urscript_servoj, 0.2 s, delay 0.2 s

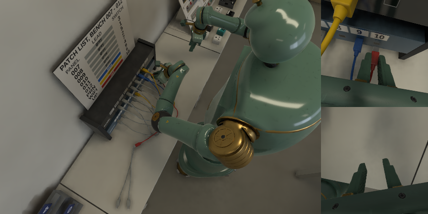R joints 17 46 -12 129 105 -137 66, 376 -298 156, 16 8 -98, 42 -91 0, 33. L joints 56 -1 -87 83 37 -102 118, 494 -76 81, 70 1 -71, 0 -100 -1, 14. Torso joints 374. Base. Camera 165 437 998, 21 -35 -91, -88 -47 -2
servoj([0.2887, 0.8076, -0.2087, 2.2493, 1.8372, -2.3977, 1.1490]) # right
rq_move(179) # right
servoj([0.9708, -0.0225, -1.5240, 1.4465, 0.6502, -1.7865, 2.0652]) # left
rq_move(223) # left
set_torso([0.374])
set_base([0.000, 0.000, 0.0000])

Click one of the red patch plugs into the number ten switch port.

servoj([0.9836, -0.0275, -1.5246, 1.4137, 0.6378, -1.7468, 2.0471]) # left
rq_move(255) # left
set_base([0.000, 0.000, 0.0001])
